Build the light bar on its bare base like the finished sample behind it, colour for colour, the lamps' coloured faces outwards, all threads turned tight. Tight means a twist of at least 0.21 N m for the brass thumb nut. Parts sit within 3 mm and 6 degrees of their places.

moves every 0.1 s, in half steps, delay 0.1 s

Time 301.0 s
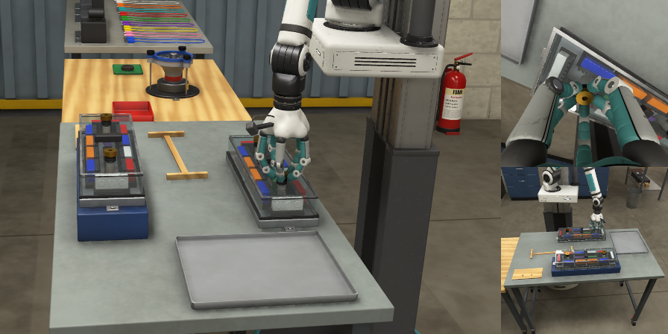C520 R525660677500600500524500597024t500480646i520493646m512516646r488516647l480494646e544507720

R501498502500440500500i501500500m500501500l499499500
R501498502500406500500t500498500i502499500m502502500r499502500l498499500
R502498504500394500500t500498500r499502500
R502498504500392500500l500500499
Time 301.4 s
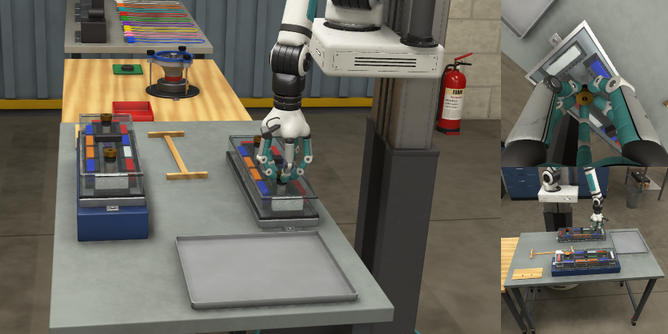C520 R525660677500600500465500594029t500478646i522493646m514518646r487518646l479493646e544507720

R501498502500392500500t500498500i501500500l499500500
R501498502500394500500r499501500
R501498502500394500500i501500500m500501500l498499501
R501498502500392500500t500499501m500501501l498499501
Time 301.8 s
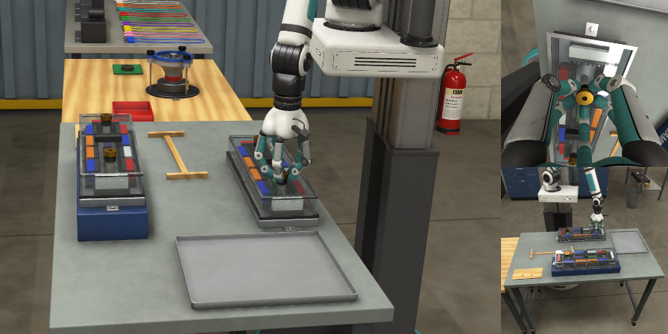C520 R525660677500600500413500550031t500476646i522493646m514519646r486519646l478493645e544507720

R501498502500392500500i501500501r500501501
R501498502500392500500
R501498502500394500500
R501498502500394500500
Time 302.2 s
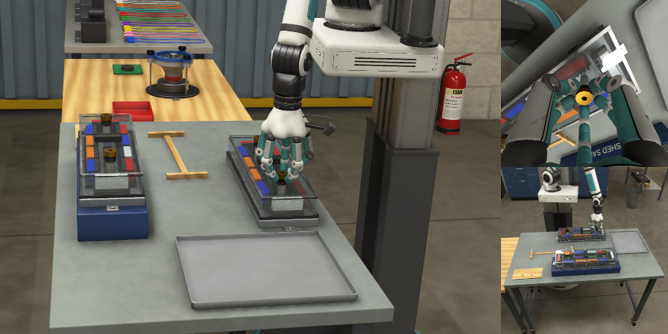C520 R525660677500600500404500472033t500476647i524492647m514520647r485520647l477492646e544507720

R501498502500392500500
R501498502500392500500
R501498502500392500500
R502498504500392500500
